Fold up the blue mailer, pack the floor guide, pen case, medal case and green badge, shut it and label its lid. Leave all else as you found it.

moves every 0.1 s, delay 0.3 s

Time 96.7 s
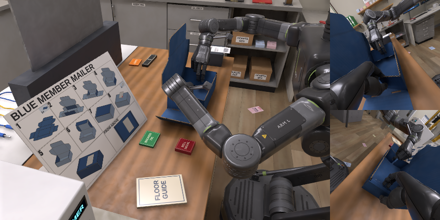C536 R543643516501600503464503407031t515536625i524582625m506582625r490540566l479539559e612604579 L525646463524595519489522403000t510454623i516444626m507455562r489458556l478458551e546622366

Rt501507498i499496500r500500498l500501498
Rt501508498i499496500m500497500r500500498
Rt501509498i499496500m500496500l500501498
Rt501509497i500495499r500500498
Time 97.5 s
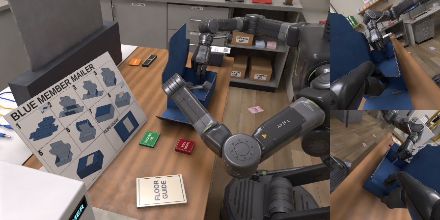C536 R543644516501600503464504407023t516540623i523577625m506577625r490541562l478540556e612604579 L525646463524595519489522403000t510454623i517444626m507455562r489458556l478458551e546622366

Rt501515495i500495500m500496499
Rt502516494i500495500m500495499r500501499l500500499
Rt502517493i499494499m500494499r500501499
Rt502518493i499493499
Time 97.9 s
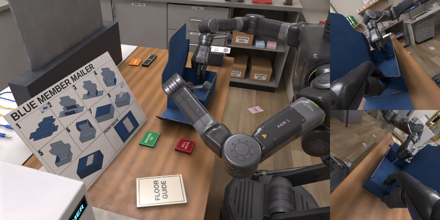C536 R543644516501600503464504407018t515541623i523574625m506574624r490541560l479540555e612604579 L525646463524595519489522403000t510454623i517444626m507455562r489458556l478458551e546622366

Rt502520492m500495499r500500499
Rt502521491i500494499m500495499r500500499l500501499
Rt502522490i500494499m500495499r500500498
Rt502523489i499493498m500494498
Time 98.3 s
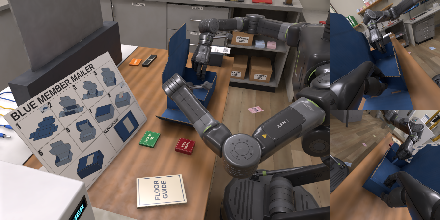C536 R543644517501600504464504407012t516543623i523570625m506570624r490542559l478540554e613604579 L525646463524595519489522403000t510454623i517444626m507455562r489458556l478458551e546622366

Rt502524488i499493498
Rt503525488i499492498m500494498l500500499
Rt503526487r500500499
R497497497t502516493i500495499m500496499
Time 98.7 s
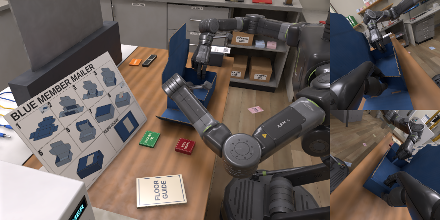C536 R543644517501600504464504407008t516545623i523568625m506568624r490543558l478541553e613604579 L525646463524595519489522403000t510454623i517444626m507455562r489458556l478458551e546622366

R498490497t500503499i500499500m500499500r500500501l500500501
R498482498t500499500i500501500m500501500r500500501
R498477499t500498500i500502500m500502500
R498479500t500498500i500502500m500502500
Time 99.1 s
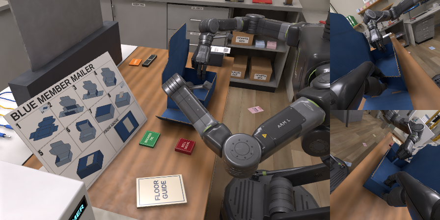C536 R543644517501600504464504407008t516545623i523568625m506568624r490543557l478541552e613604579 L525646463524595519489522403000t510454623i517444626m507455562r489458556l478458551e546622366

Rt500499499i500502500m500503500
Rt500489499i500507500m500508500r500499501l500500501
Rt500479500i500511500m500511500r500498503l500500502
R499500500t500480501m500508501r500500504l501498503
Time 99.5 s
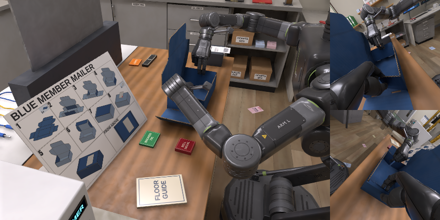C536 R543636517501600503464504407014t515541624i523570625m506570624r490543558l478541553e612601579 L525646463524595519490522403000t510454623i517444626m507455562r489458556l478458551e547622366

Ri500504500m500503501l501499503
Ri500499501m500498501r500500503
Rt500498500i500497500m500496500l500500502
Ri500496500m500496500
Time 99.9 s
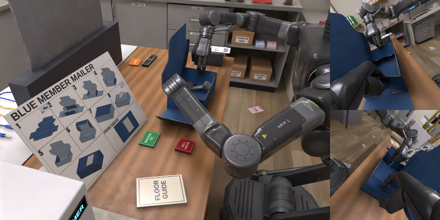C536 R543635517501600503464503407041t515524624i523580625m506580625r490541561l478541555e612601579 L525646463524595519489522403000t510454623i517444626m507455562r489458556l478458551e546622366

Ri500496500m500497500r500499501l500500502
Rm500498500r500499501
Rr500499501l501500501
Rr500499501l501499501
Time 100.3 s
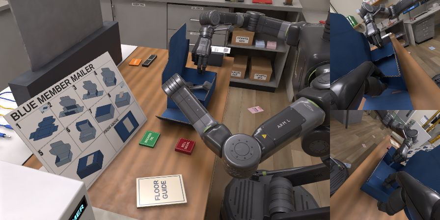C536 R543635517501600503463503407043t515519624i523578625m506577625r490541564l478540558e612601579 L525646463524595519489522403000t510454623i517444626m507455562r489458556l478458551e546622366

Ri500498500m500498500r500500501
Rt500506500i500493500m500493500
R498499500t500511500i500488500m500488500
Rt500511500i500488500m500488500
R499500500t500510501i500494500m500501500
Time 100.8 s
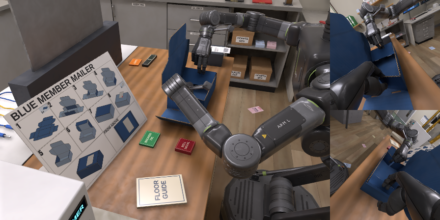C536 R543635517501600503463503407040t515519624i523574625m506574625r490540566l479539560e612601579 L525646463524595519489522403000t510454623i517444626m507455562r489458556l478458551e546622366

Rt500502500i500495499
Rt500503500i500499500
Rt500504498i500496499m500493498
Rt500506498i500495499m500491498r500500498l500500498
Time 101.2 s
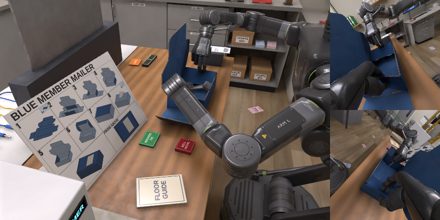C536 R543634516501600503463503407019t515531625i523563626m506567626r490540566l479539560e612601579 L525646463524595519489522403000t510454623i517444626m507455562r489458556l478458551e546622366

hold
Rr500500498
Rr500500498l500500499
hold
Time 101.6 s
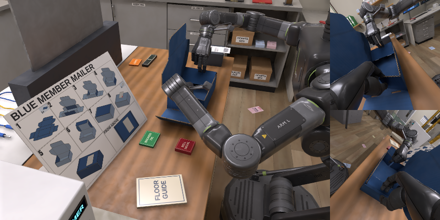C536 R543635516501600503463503407012t515536623i524562625m506563624r490540565l479539559e612601579 L525646463524595519489522403000t510454623i517444626m507455562r489458556l478458551e546622366

Rl500501499
hold
Rr500501500
hold
hold
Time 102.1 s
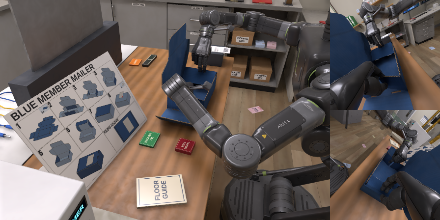C536 R543635516501600503463503407009t515537622i524560625m506562624r490541563l479540557e612601579 L525646463524595519489522403000t510454623i517444626m507455562r489458556l478458551e546622366

hold
hold
Rr500500499
hold
hold
hold
hold
Rl500500499
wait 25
R499506500
R499511500
R499516501
R499521502e501505500
R499523502
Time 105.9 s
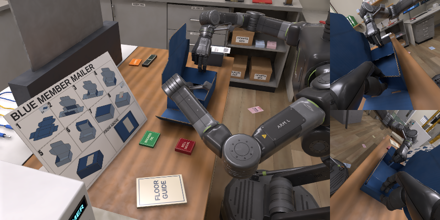C536 R543635516501600503463503407009t515537622i524560625m506562624r491541562l478540556e612601579 L525646463524595519489522403000t510454623i517444626m507455562r489458556l478458551e546622366

R499518503
R499514502501500500500t500502500m500498500
R499513502502500499500t500504499i499494498m500497499
R499513501503500499500t501504499r499500499
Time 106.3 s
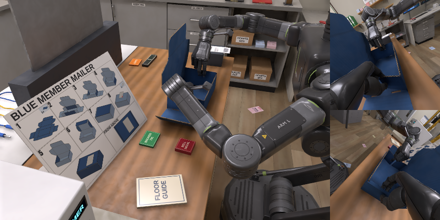C536 R543640516501600503463503407011t515537623i524562626m507563624r490541562l478540556e612603579 L525646463524595519489522403000t510454623i516444626m507455562r489458556l478458551e546622366

R499514502503500499500t501505499i499493498m499496499l501500499
R499517502503500498500t501506498
R500520502503500497500t501507497i499494498m500497499r500500501
R500522502t501509497i499494498m500497499r500500501l500500499
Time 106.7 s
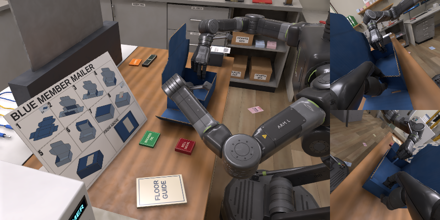C536 R543644516501600505463505407007t515539622i524561625m507561624r490541560l478540556e612604579 L525646463524595519490522403000t510454623i516444626m507455562r489458556l478458551e546622366

R500524503502500496500t501511496i499494498m500496499l500501499
R501523503t501513496i499494498r500500503l500501498
Rt501514495m500497499r500500503
Rr500500503l500501498
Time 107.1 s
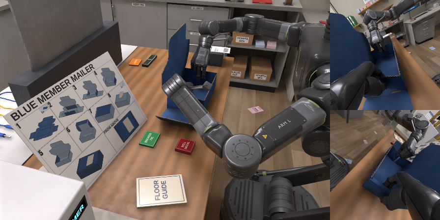C536 R542646516500600509464508407006t516537623i524557624m506558623r490543555l479540554e611604578 L525646462524595519490522403000t510454623i516444626m507455562r489458556l478458551e546622366

Rt500513496i499496499m500499500r500500503
Rt500512496r500500503
R502521505t500508498i499498500r500500502
R502523505t500502500i500500499r500500501l500500501
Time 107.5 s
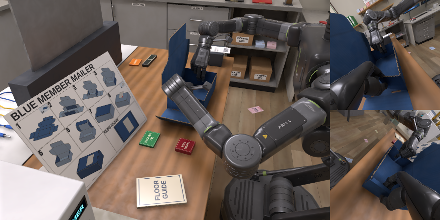C536 R542646515500599511464510407005t516536623i524556624m506556622r490543553l478541552e610604578 L525646462524595519490522403000t510454623i516444626m507455562r489458556l478458551e546622367

R502524505t500500499i500501500m500501500
R503523506t500500499i501502500m500502500r500500502
R504519507t500501499i501503501m500503500
R504513507497502496500t500501499i500504500m500503500
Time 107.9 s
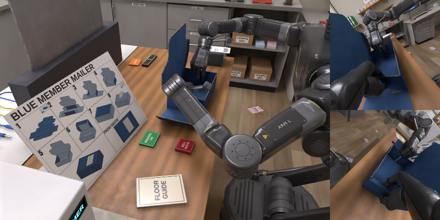C536 R542647515500599511465510407007t516534624i523556624m506556623r490543552l477542551e609604577 L525646462524595519490522403000t510454623i516444626m507455562r489458556l478458551e546622367

R504506507496502497500t500495500i500509501m500509501r500501508l501500501
R503497507494501498500t500487500i500515501m500515502r500501511l502497503
R502489506493501499500t499487501i500513501r500498512l501499503e508497505
R501481503494501499500t499492500m500508501r500498513l500500503
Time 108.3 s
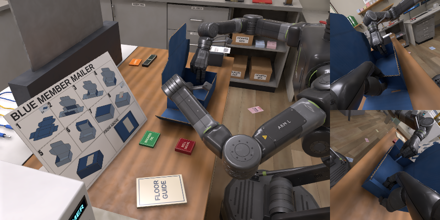C536 R542647515501599511465511407013t516531624i524559624m506559623r490542550l477542552e609604577 L524646462524595520490523403000t509454623i516444626m507455562r489458555l478458551e546622366

R499474501496501500500t499498500i500503500r500500510l500500503
R499472499i500501500r500500504
R499478500m500501500r500499500l501500502
R499487500r500499499l501500501
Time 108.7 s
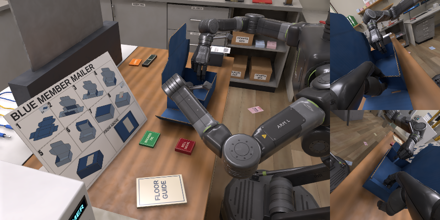C536 R543643516501600505464506407040t515519624i524574625m506574625r490541563l478540556e612603579 L525646463524595519489522403000t510454623i517444626m507455562r490458556l478458551e546622366

R498496500r500499499
Rl500499501
hold
hold
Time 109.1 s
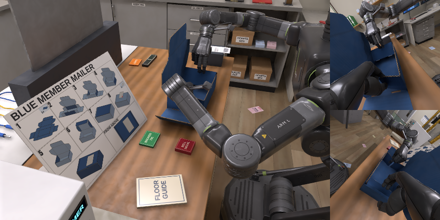C536 R543634516501600504464504407041t515519624i524575625m506575625r490540567l479540558e611600579 L525646463524595519489522403000t510454623i517444626m507455562r490458555l478458551e546622366

hold
R499501499
hold
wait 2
R499507501t500504500i500496500m500496500
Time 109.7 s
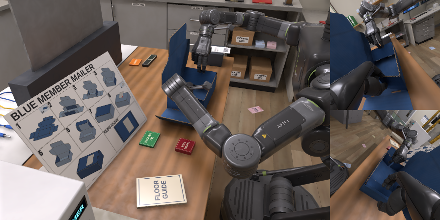C536 R543634516501600504464504407041t515519624i524575625m506575625r490540566l478539559e611600579 L525646463524595519489522403000t510454623i517444626m507455562r490458555l478458551e546622366

R499514502
R499518503t500504500i500496500m500496500
R500517503t500500501i500500501m500500501
R500516503t500505500i500498500m500498500r500500499
R501516503t500505499r500500498l501500499
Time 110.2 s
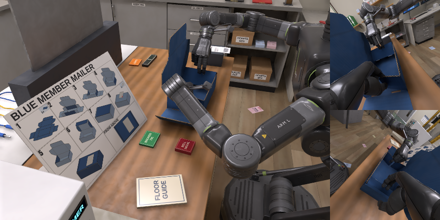C536 R543636516501600504464504407035t515522624i524572625m506572625r490540566l478539559e612601579 L525646463524595519489522403000t510454623i517444626m507455562r489458555l478458551e546622366

R500514503501500499500t501507499i499494499m500495499r500500497l501500498
R499512502502500499500t501505499i499494499m500495499e500500500
R499513501503500499500t500505499i499494499m500495499r500501498l500501498
R500516502503500498500t499496501i501500500m500500501r500500502l500500502
